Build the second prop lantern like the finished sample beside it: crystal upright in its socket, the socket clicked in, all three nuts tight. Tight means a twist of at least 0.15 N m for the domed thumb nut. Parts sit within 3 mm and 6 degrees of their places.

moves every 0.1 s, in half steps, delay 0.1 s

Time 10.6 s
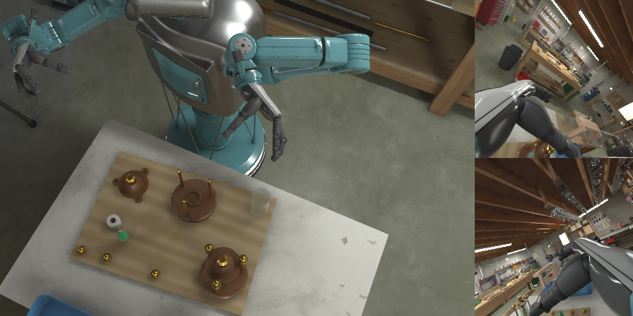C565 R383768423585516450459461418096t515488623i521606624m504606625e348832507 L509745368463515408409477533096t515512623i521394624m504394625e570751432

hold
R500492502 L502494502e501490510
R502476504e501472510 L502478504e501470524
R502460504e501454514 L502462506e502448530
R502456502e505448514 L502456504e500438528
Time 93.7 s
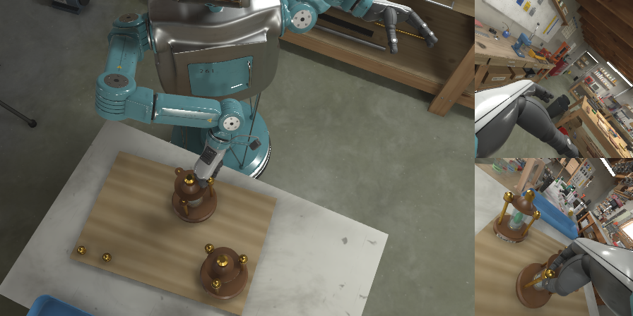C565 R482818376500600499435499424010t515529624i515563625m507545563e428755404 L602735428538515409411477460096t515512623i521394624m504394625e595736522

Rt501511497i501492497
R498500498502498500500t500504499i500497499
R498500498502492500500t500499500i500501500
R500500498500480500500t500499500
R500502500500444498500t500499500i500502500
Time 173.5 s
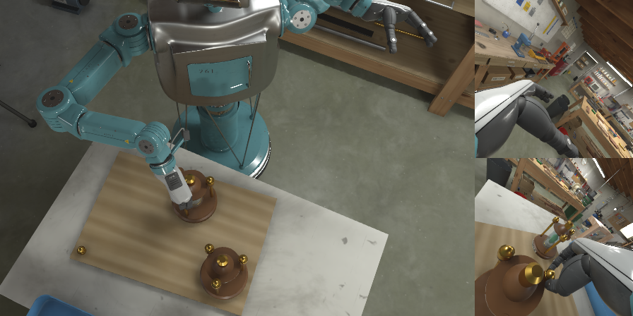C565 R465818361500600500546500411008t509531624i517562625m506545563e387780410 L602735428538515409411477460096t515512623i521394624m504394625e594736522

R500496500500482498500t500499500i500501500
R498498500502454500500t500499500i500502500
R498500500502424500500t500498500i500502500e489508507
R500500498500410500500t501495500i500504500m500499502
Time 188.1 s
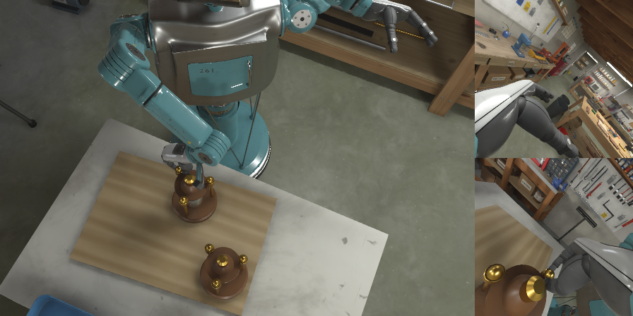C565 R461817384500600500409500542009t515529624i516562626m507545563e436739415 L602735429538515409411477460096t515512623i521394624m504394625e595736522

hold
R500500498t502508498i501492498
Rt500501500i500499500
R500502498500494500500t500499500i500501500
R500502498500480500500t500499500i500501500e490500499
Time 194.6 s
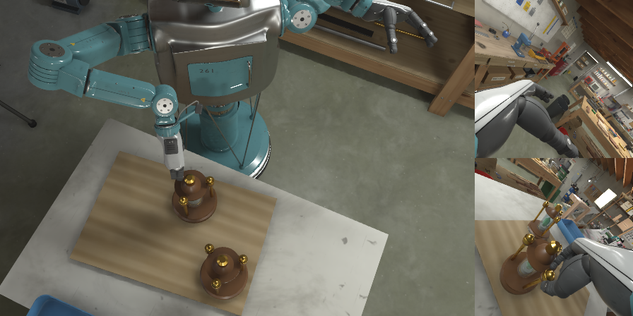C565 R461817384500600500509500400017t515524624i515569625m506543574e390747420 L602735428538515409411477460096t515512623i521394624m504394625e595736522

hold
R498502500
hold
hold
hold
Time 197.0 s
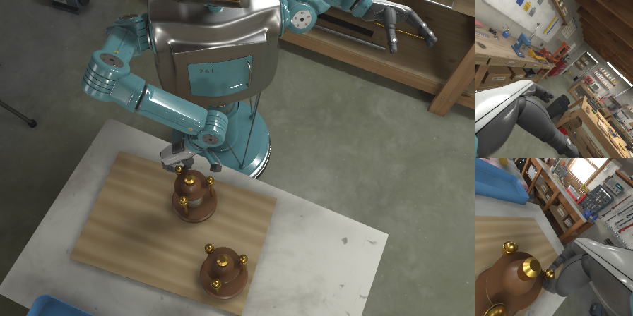C565 R461818384500600500400500501009t514529624i516562625m506544564e425744411 L602735428538515409411477460096t515512623i521394624m504394625e595736522

R500498498500572500500e570460532
R500498496498538498500
hold
R498498496500502500500
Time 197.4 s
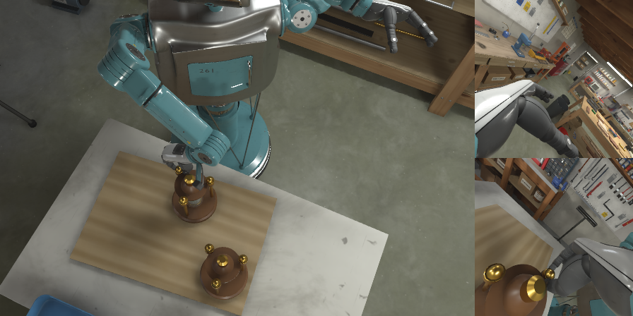C565 R461818384500600500409500542009t514529624i516562625m506545563e435739415 L602735429538515409411477460096t515512623i521394624m504394625e595736522

hold
hold
R498498498500498500500t503507498i500493498
R498498498500496500500t500501500i500499500
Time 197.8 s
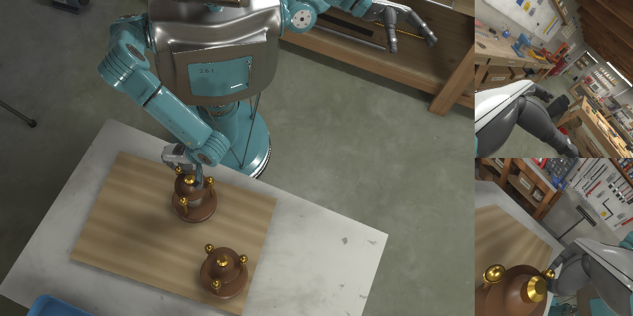C565 R461818384500600500409500542010t513529624i516562625m506545563e436739414 L602735428538515409411477460096t515512623i521394624m504394625e595736522

R500498498500492500500t500499500i500501500
R500500498500480500500t500499500i500502500e492500499
R498500498500444500500t500498500i500502500e467504494
R498500498500410500500t500498500i500502500e451500495
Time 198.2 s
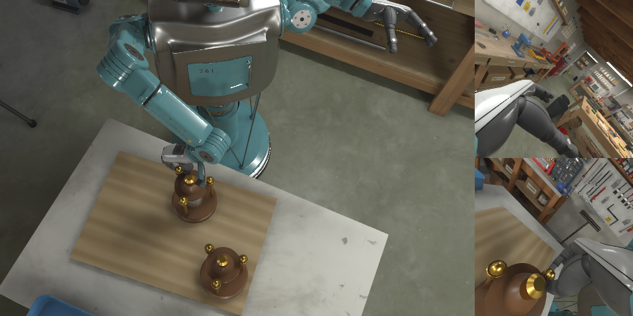C565 R461818384499600500405500531013t513527624i516564625m506545563e435739415 L602735428538515409411477460096t515512623i521394624m504394625e595736522

R500500500500394498500t500498500e441498498
R500500500500392498500
R502500498500392500500t501500500i500502500m500499503
R502500498500392500500m500500506
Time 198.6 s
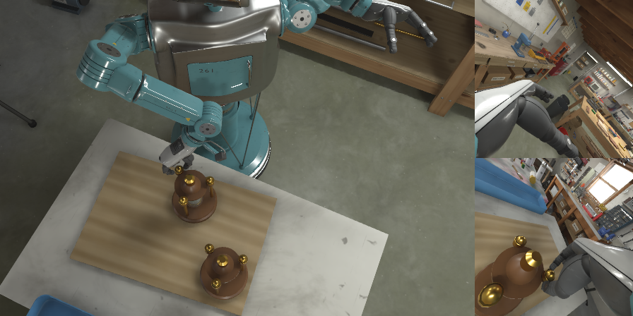C565 R461818384500600500415500447016t513525624i516566625m506545564e420738415 L602735428538515409411477460096t515512623i521394624m504394625e595736522

R500500500500390500500t501500500i499502500m500500506
R500498500500390498500t501500500m500500506
R500500500500392498500m500500502e385540517
R500500500500400500500m500500502
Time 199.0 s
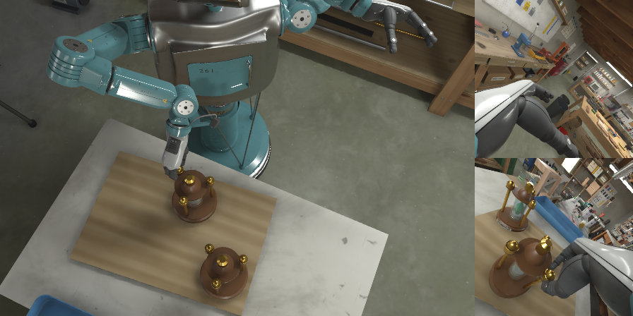C565 R461818384500600500480500402016t515525624i515568625m506544571e399742418 L602735428537515408411477460096t515512623i521394624m504394625e595736522

R500500498500436500500m500500502
R500500498
R500500500500496500500m500500502
Rm500500502
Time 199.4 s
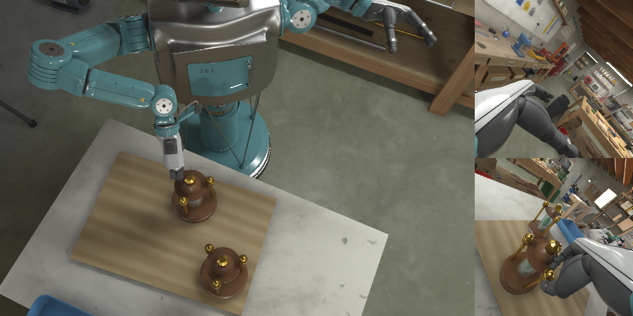C565 R461818384500600500509500400016t515525624i515568625m506544572e390746420 L602735428538515409411477460096t515512623i521394624m504394625e595736522

hold
Rt500502500i500497500
Rt500504500i500495500
Rt500504500i500495500
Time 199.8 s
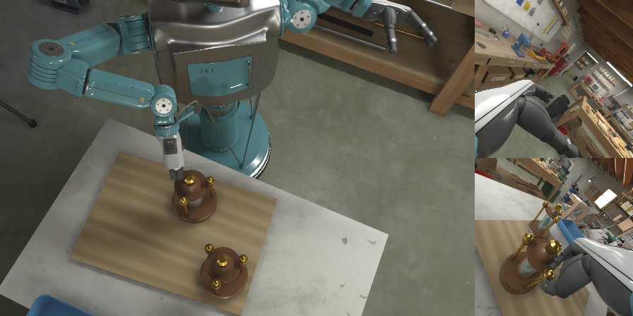C565 R461817384500600500509500400015t515526624i515567625m506544574e390746420 L602735428538515409411477460096t515512623i521394624m504394625e595736522

Rt500504500i500495500
Rt500499500i500495500
Rt501504499i501495499
Rt501509498i501491497m500500497
Rt502514496i502488495
R500502502500508500500m500500497
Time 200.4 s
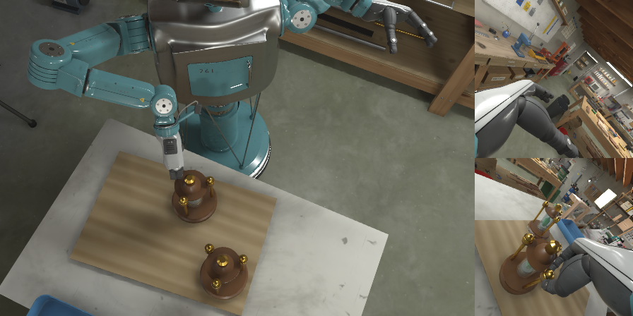C565 R461817383500600500509500400010t515528624i515562625m507544572e390746420 L602735428538515409411477460096t515512623i521394624m504394625e595736522

R500502500500548500500t501514496i502488496m500500497
R500500500500588500500t501513497m500500497e590470474
R500500500500608500500t500509498i501491498m500500497
R500500500500614500500t501510498i501490498m500500497e606480476
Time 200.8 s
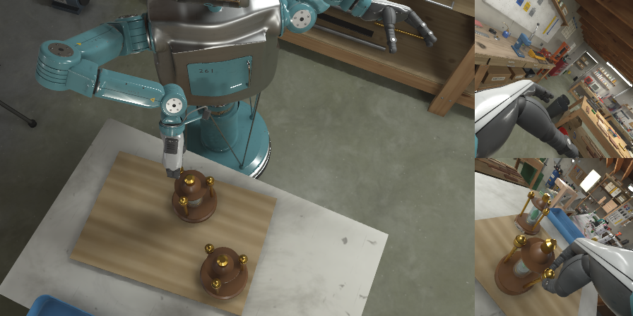C565 R461818384500600500476500403009t515529624i515562625m507544569e399743417 L602735428538515409411477460096t515512623i521394624m504394625e595736522

R500500500500616500500t502512497i502488497m500500497
R500500500500614502500t502514497i502487496m500500497
R500500500500614502500m500500497e570514482
R500500500500612502500
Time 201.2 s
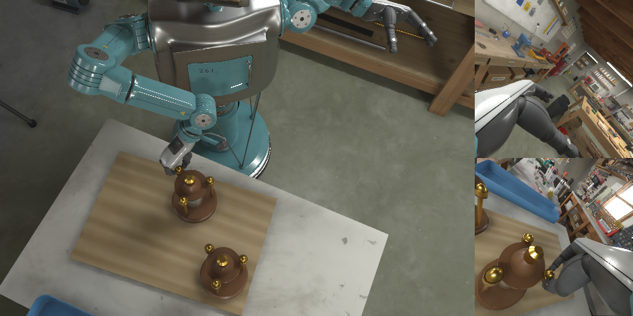C565 R461818384500600500408500462010t514529624i515562625m507544565e422742412 L602735428538515409411477460096t515512623i521394624m504394625e595736522

R500500500500602500500t503514496m500501498e543514489
R500502500500590500500e558482514
R500502500500572500500e570462532
R500500498498540500500
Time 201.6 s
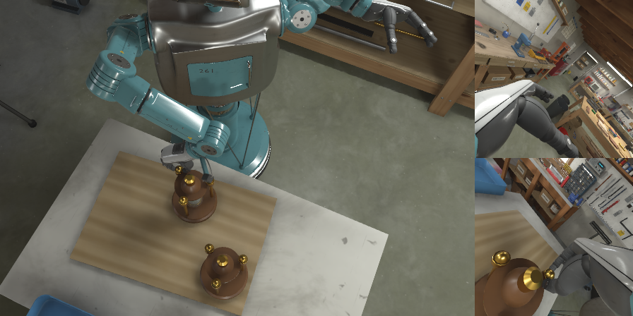C565 R461818384500600500405500532010t514529624i515562625m507545563e434740414 L602735428538515409411477460096t515512623i521394624m504394625e595736522

R500500496
hold
R500500498500500500500
Rt502508498i501492498
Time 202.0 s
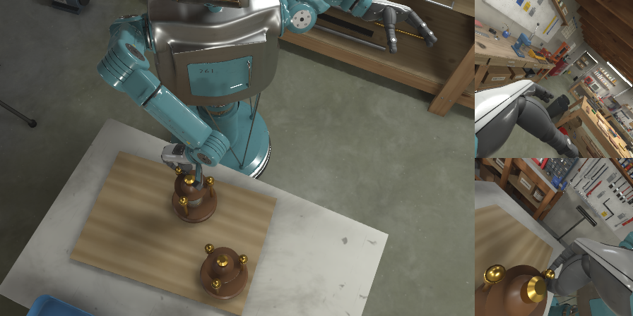C565 R461818384500600500409500542010t514529624i515562625m507545563e436739415 L602735428538515409411477460096t515512623i521394624m504394625e595736522

R498500498t500501500i500499500
R498500498500496500500t500499500i500501500
R498500498500488500500t500499500i500501500
R498502498500470500500t500498500i500502500e483502496
R498502500500434500500t501498500i500503500e463504492
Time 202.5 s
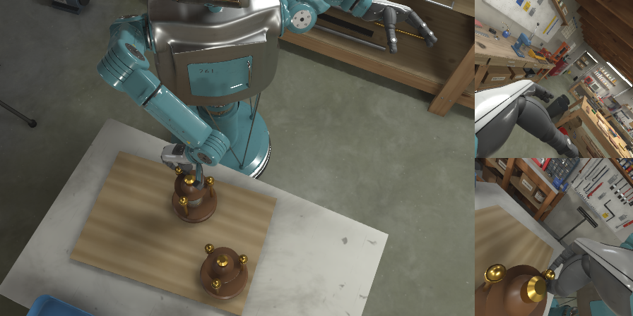C565 R461818384500600500407500537013t514527624i515564626m507545563e434739414 L602735428538515409411477460096t515512623i521394624m504394625e595736522

R498502500502404500500t501496500i500503500e447500496
R500500498500392500500e442498500
R502498498500390500500
R502498500500392498500t500500499i500502500m500500501
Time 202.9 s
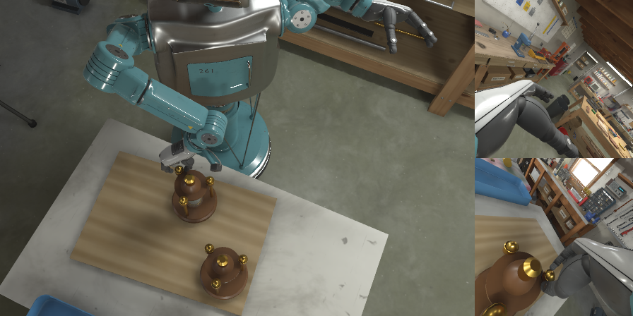C565 R460818384500600500405500469018t515523624i515567626m507545563e422739414 L602735428538515409411477460096t515512623i521394624m504394625e595736522

R500498500500392498500t500502500m500499505
R500500500500392500500m500498507e412498522
R502500500500390500500m500498508e395522518
R502500500500390498500m500499504
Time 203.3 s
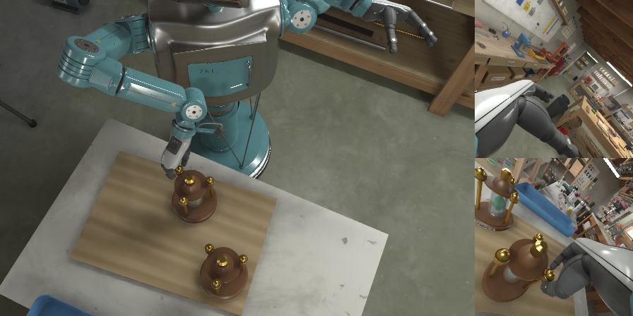C565 R461818384500600500448500414017t515524624i515569626m507544567e409738417 L602735428538515408411477460096t515512623i521394624m504394625e595736522

R498500498500408498500m499499503
R498500498498450500500m499500502
hold
Rm500501502
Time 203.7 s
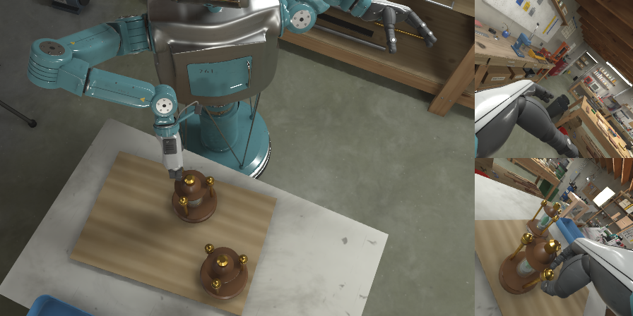C565 R461817384500600499508499400016t515525624i515569626m506542572e390746421 L602735428538515408411477460096t515512623i521394624m504394625e595736522

hold
Rt500505500i500494500
hold
Rt500505500i500493500
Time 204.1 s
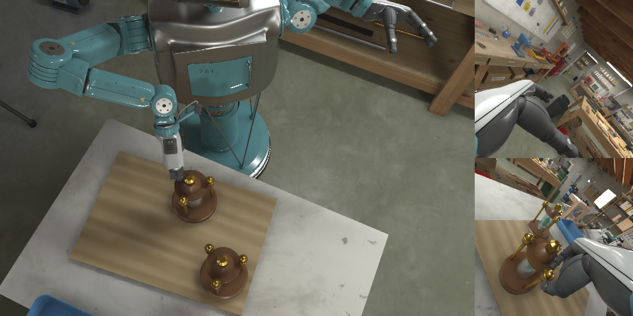C565 R461818384500600499509499400015t515526624i515568626m506543574e390746421 L602735428538515409411477460096t515512623i521394624m504394625e595736522

Rt500499500i500493500
Rt501503499i500496499
Rt501508498i501492497m500500499
Rt502515497i502489496m500500497
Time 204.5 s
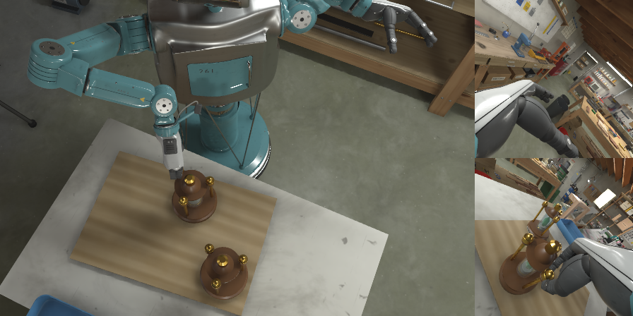C565 R461818383500600500508500400011t515526625i515562626m506543574e390746421 L602735428538515409411477460096t515512623i521394624m504394625e595736522

Rt501516496i502487496
R500500500500516500500m500500497
R500500500502560500500i502487496m500500497
R500500500502596500500t502514496m500500497
R500500500500612500500m500500497e612476471
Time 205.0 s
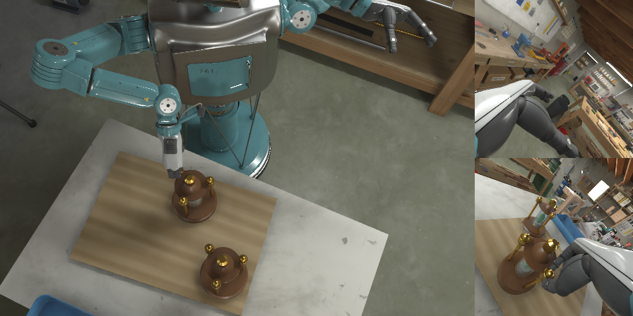C565 R461818384500600501480501402009t514528624i515562626m506544570e400743417 L602735428538515409411477460096t515512623i521394624m504394625e595736522

R500500500498614500500
R500500500498614502500m500500497e594496479
R500500498500614502500
R500500498500614502500t504515496m500500497
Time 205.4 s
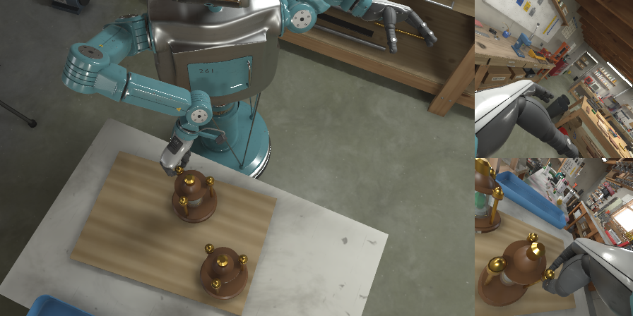C565 R461818384500600500414500449010t513528624i515561626m506544566e420742412 L602735428538515409411477460096t515512623i521394624m504394625e595736522

R500500500500610500500e551518484
R500500500500598500500m500501498e546504497
R498502500502588502500e565472523
R500500498500564500500e564464531
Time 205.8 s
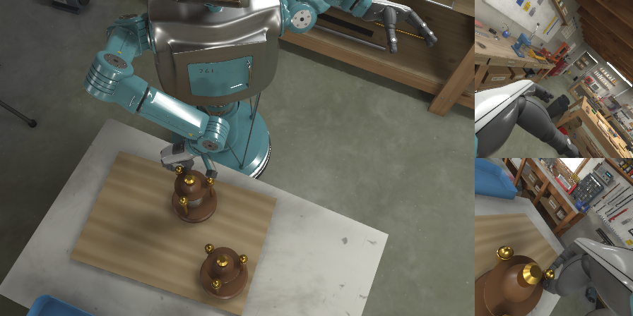C565 R461818384500600501403500522010t513528624i515561625m506545564e432742412 L602735428538515409411477460096t515512623i521394624m504394625e595736522

R500498496498530498500
hold
hold
Rt505514497i502488496m500500499
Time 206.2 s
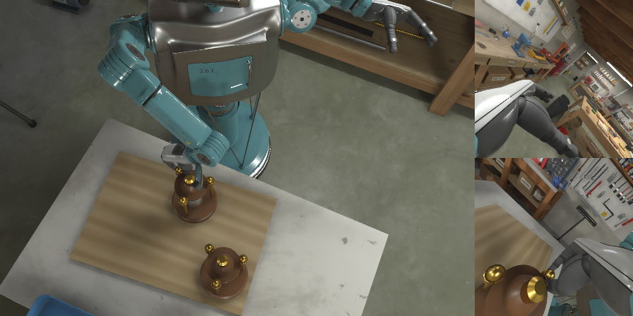C565 R461818384500600500409500542010t513528624i515562626m506545563e436739415 L602735428538515409411477460096t515512623i521394624m504394625e595736522

Rt502507499i501494499
R500500498500498500500t500499500i500499500m500500501
R500500498500492500500i500501500m500500501
R500500498500478500500t500498500i500501500e490500499
R498500498500444500500t501498500i500502500e467506492
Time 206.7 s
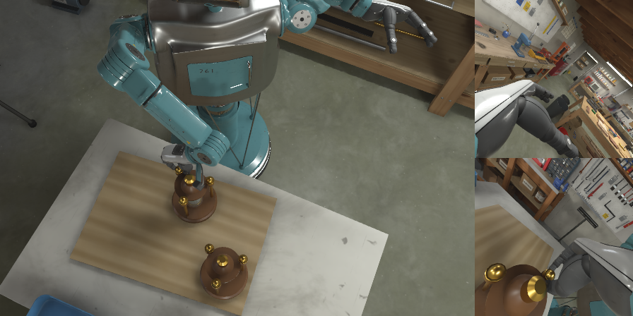C565 R461818384500600500408500538013t513526624i515564626m507545564e436739415 L602735428538515409411477460096t515512623i521394624m504394625e595736522

R498500498500412500500t500497500i500503500e451500495
R500500498500394500500t500496499i500504499e441498498
R502500500498390500500t500498500i500504500m500500501
R502500500500392498500t501501500m500498504
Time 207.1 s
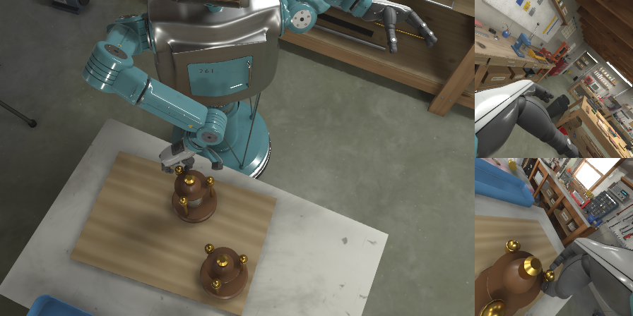C565 R461818384500600500403500474018t513523624i515567626m507545564e427739414 L602735428538515409411477460096t515512623i521394624m504394625e595736522

R500500498500392498500t502502500i500501500m500500506
R500500498500392500500m500500506e412498520
R500500500500390500500t501501500
R500500502500390500500e383544513
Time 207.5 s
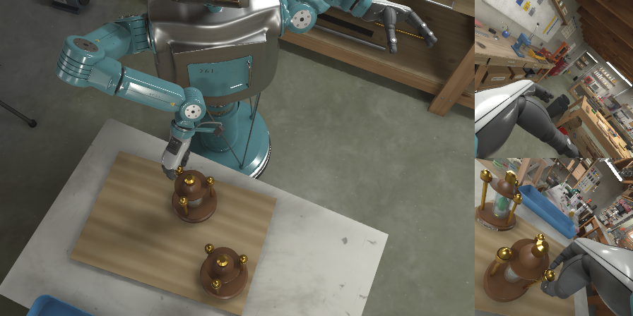C565 R461818384500600500461500408017t515524624i515569626m507544571e405739418 L602735428538515408411477460096t515512623i521394624m504394625e595736522

R500498500500400498500m500500502
R498500498500438498500
R500500498500476500500m500500502
R502502500500496500500
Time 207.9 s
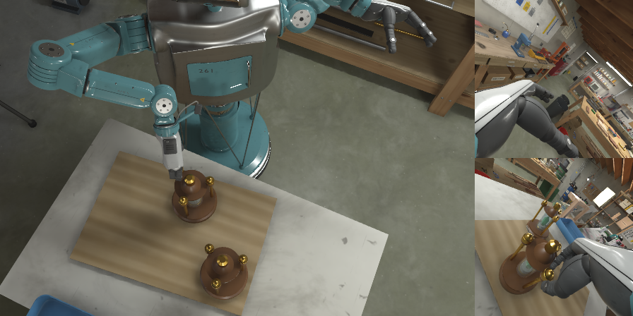C565 R461818384500600500509500400017t515525624i515569626m507544572e390746420 L602735428538515408411477460096t515512623i521394624m504394625e595736522

Rm500500502
hold
Rt501502500i500497500
Rt500504500i500495500
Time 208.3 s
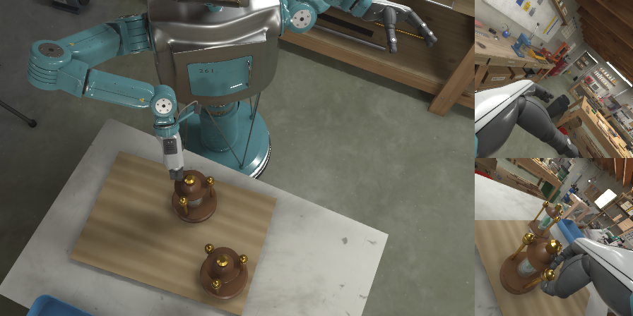C565 R461818384500600500509500400017t515525624i515569626m507544574e389747420 L602735428538515409411477460096t515512623i521394624m504394625e595736522

Rt500504500i500494500
Rt500504500i500494500
Rt500499500i500494500
Rt500502499i500497499
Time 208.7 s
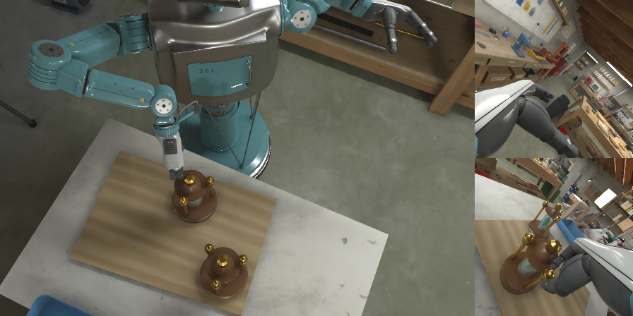C565 R461818384500600500509500400011t515528624i515563626m507544574e389747420 L602735428538515409411477460096t515512623i521394624m504394625e595736522

Rt500507498i501493497m500500498
Rt501513497i502489496m500500497
R500500500500508500500t501514497i502488496
R500498500500546500500m500500497
R500500500500588500500i502488496m500500497e590466476
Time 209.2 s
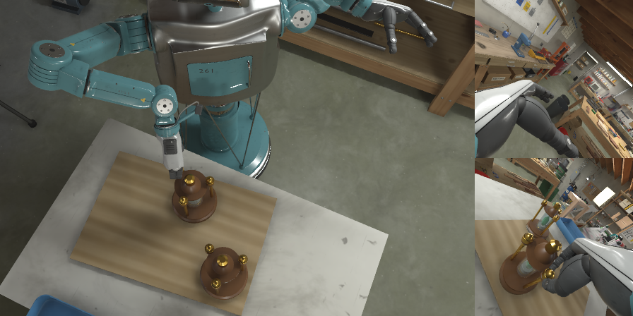C565 R461818384500600500495500400009t515529624i516562625m507544571e393746419 L602735428538515409411477460096t515512623i521394624m504394625e595736522

R500500500500610500500m500500497
R498498500500614502500m500500497e608478478
R498500500500614502500
R500500500500614502500t503513496m500500497
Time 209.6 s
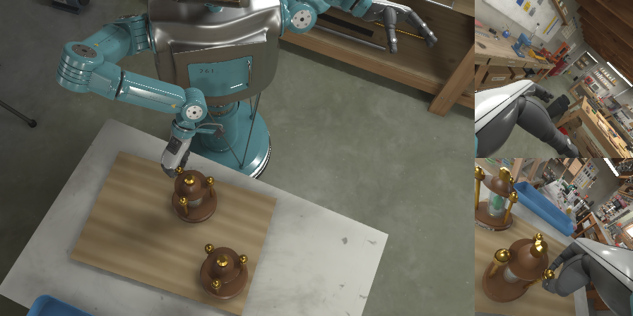C565 R461818384500600500431500428009t514529624i516562625m507544568e410741415 L602735428538515409411477460096t515512623i521394624m504394625e595736522

R500498500500614500500e568514482
R500498500500612500500m500500497
R500500500500602502500e543514489
R500500500500590502500m500501498e560482513
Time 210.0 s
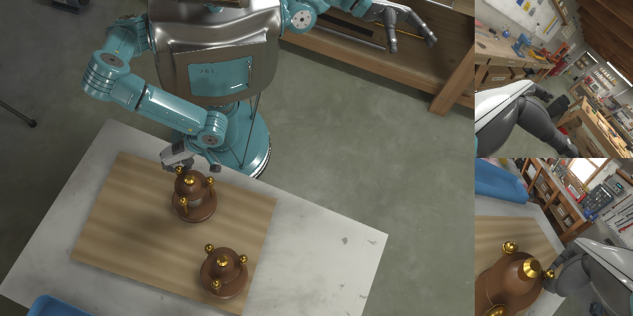C565 R461818384500600500400500502009t514529624i516562625m507544565e425744411 L602735428538515409411477460096t515512623i521394624m504394625e595736522

R500498500500572500500e568460533
R500498498498540498500
hold
R498498496500500500500
